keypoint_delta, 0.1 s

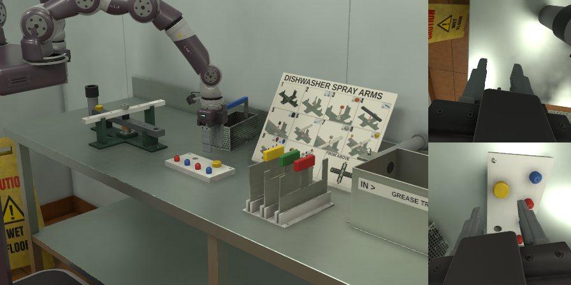R -19 632 1838, 0 100 1, -54 1 -84, 52. L -617 554 2451, 0 100 0, 68 0 -73, 38. Base. Camera 1494, -1 32 95, 100 2 0

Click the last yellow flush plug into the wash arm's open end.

R509504487502500500503501499 L500500500 B500500500
